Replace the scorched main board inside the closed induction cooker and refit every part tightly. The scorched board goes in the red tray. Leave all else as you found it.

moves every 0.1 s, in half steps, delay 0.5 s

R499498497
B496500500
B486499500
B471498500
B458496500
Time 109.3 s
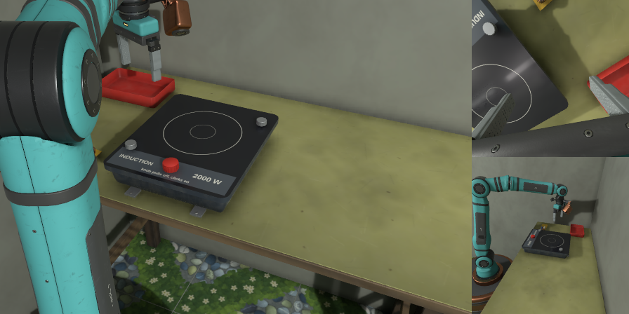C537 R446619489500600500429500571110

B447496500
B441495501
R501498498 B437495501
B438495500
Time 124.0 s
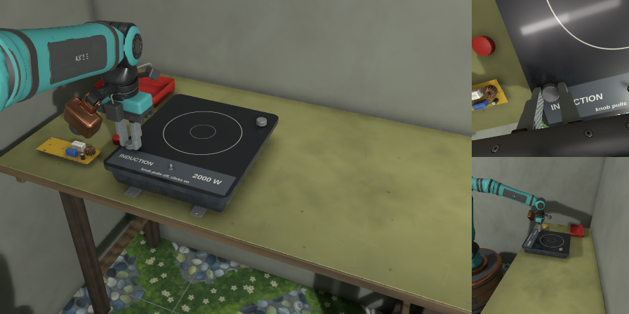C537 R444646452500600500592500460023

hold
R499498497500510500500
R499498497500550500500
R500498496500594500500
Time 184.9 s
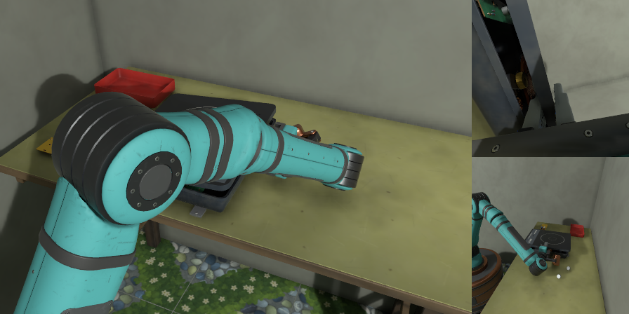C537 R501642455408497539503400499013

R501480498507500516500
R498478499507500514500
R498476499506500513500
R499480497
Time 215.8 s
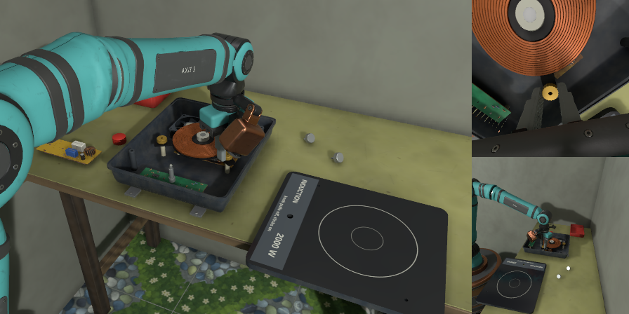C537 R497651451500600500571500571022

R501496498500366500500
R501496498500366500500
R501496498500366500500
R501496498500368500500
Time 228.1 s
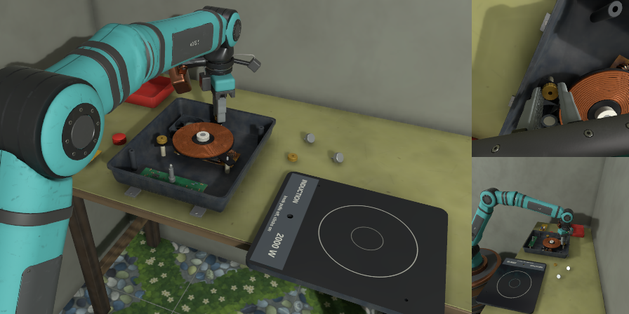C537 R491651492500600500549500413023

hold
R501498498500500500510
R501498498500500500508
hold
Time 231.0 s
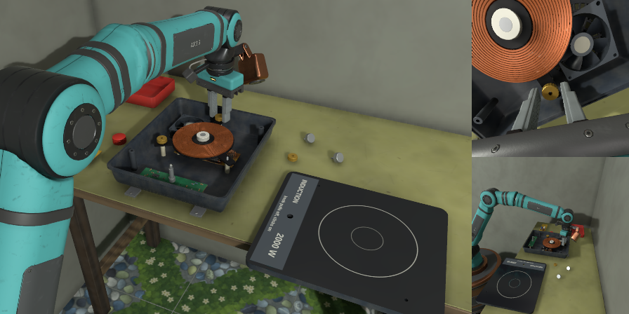C537 R491652492499600500428499569031

R499498497500626500469
R501498498500590500500
R501496498500546500500
hold
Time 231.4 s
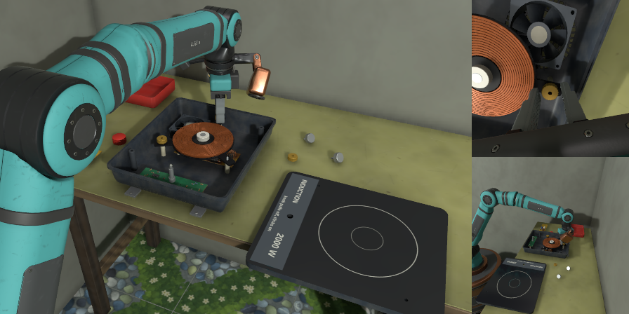C537 R491651492500600500512500599031

R501496498500496500500
R501496498500458500500
R501496498500416500500
R501496498500382500500
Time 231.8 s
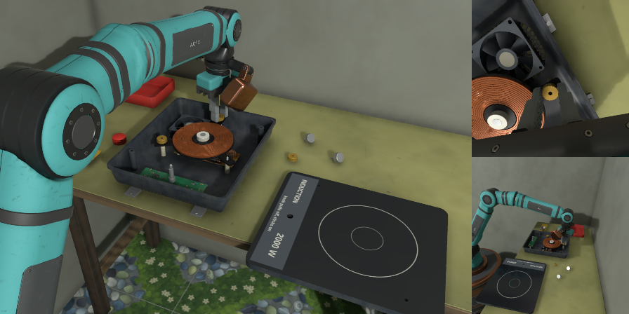C537 R491651492500600500569500572022

R501496498500370500500
R501496498500368500500
R501496498500368500500
R501496498501368498500
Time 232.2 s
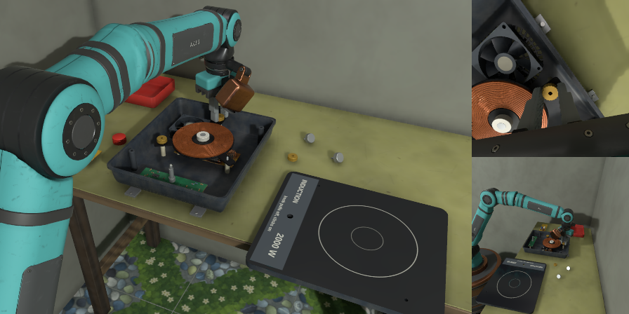C537 R491651492500600500564500577022

R501496498501366498500
R501496498501368498500
R501496498500368500500
R501496498500370500500
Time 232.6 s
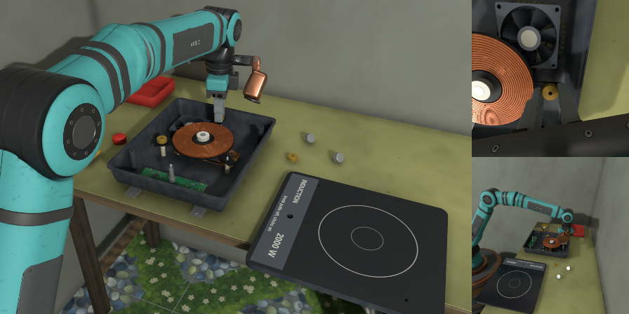C537 R491651492500600500501500600022

R501496498502368501500
R501496498502368501500
R501496498502368501500
R501496498502370501500
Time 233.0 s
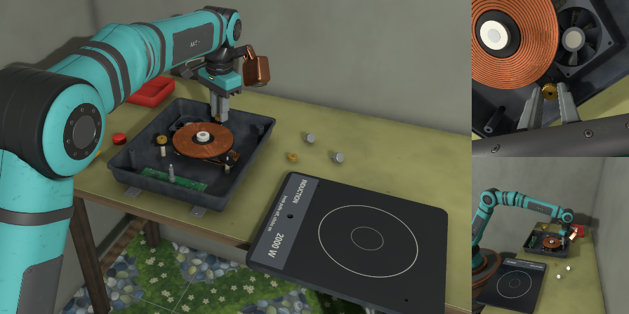C537 R491651492500600500427500569022

R501496498502370501500
R501496498500370500500
R501496498500368500500
R501496498500368500500
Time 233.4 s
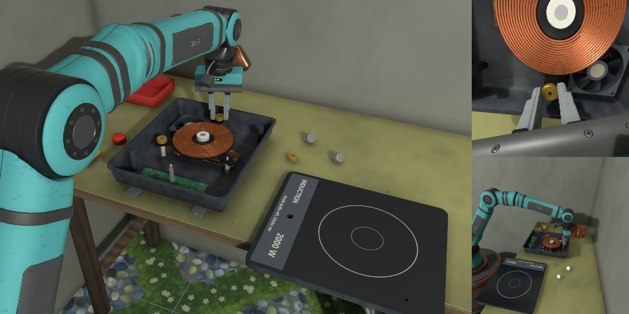C537 R491651492500600500400500494022

R501496498500368500500
R501496498500370500500
R501496498500370500500
R501496498500368500500
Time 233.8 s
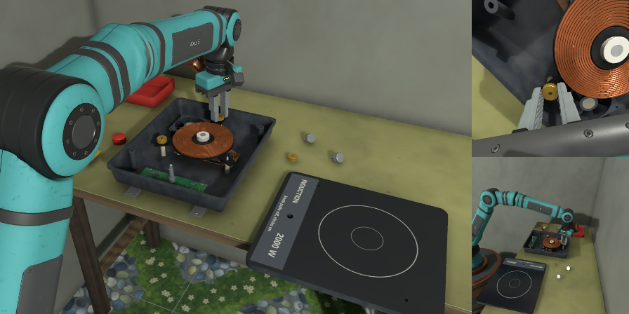C537 R491651492500600500436500423022

R501496498500370500500
R501496498500400500500
R501496498500446500500
hold
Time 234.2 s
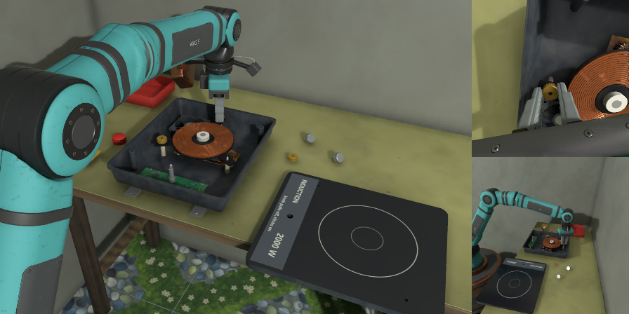C537 R491651492500600500512500401022

hold
hold
R501496498500500500510
R501496498500500500509
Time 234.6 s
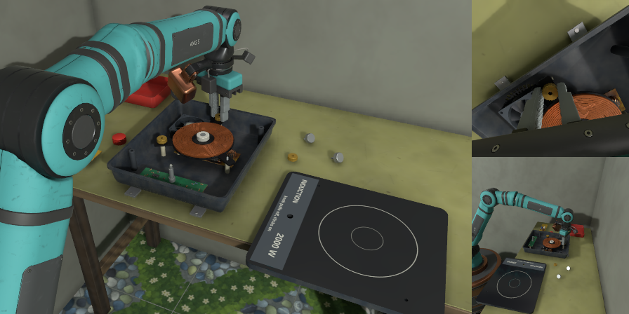C537 R491651492500600500581500441022

hold
hold
R500498496500514500500
R500498496500554500500
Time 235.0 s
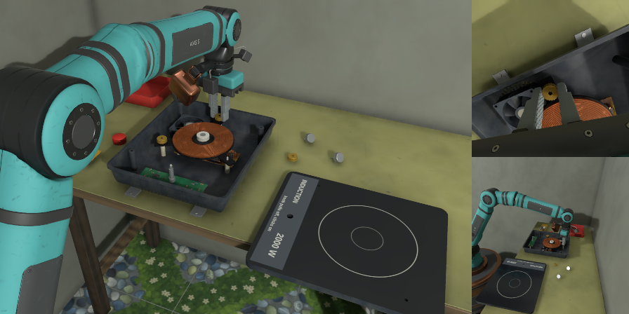C537 R491651492500600500583500444025

R499498497500596500500
R501496498500624500500
R501496498502630501500
R501496498502632501500
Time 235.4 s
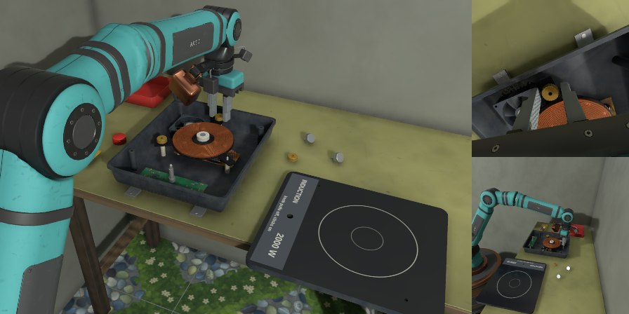C537 R491651492500600500583500444031

R499496497502632501500
R499496497500632500500
R499498497500630500500
R501498498500630500500
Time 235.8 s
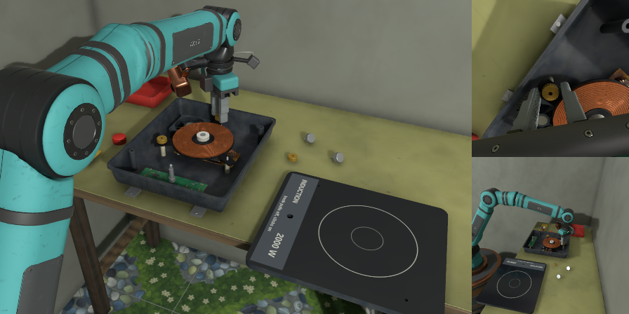C537 R491651492500600499539499408031

R501498498500630500500
R501496496501632498500
R500496496501632498500
R499496497501632498500
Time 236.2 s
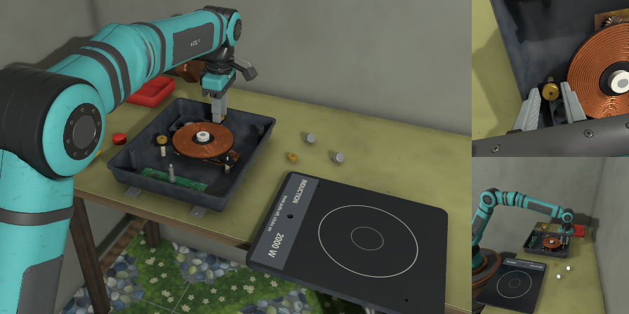C537 R491651492500600500459500409031

R499496497500630500500
R501496498500630500500
R499496497500630500500
R499496497501632498500
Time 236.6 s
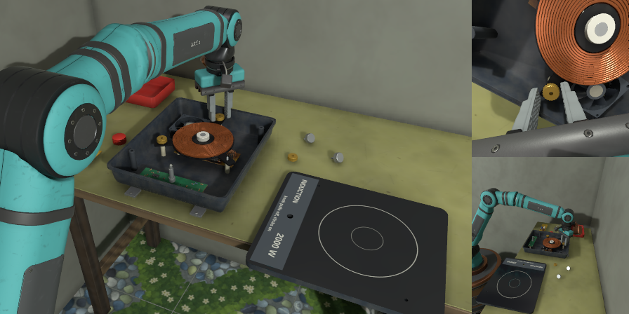C537 R492651492500600500405500467031

R499498497501632498500
R501498498500632500500
R501496498500630500500
R501496498500630500500
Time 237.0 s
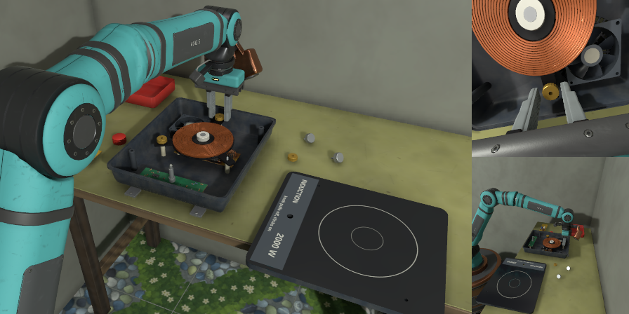C537 R491651492500600500417500555031

R499496497500630500500
R499498497500632500500
R501496498500624500469
R501496498500586500500
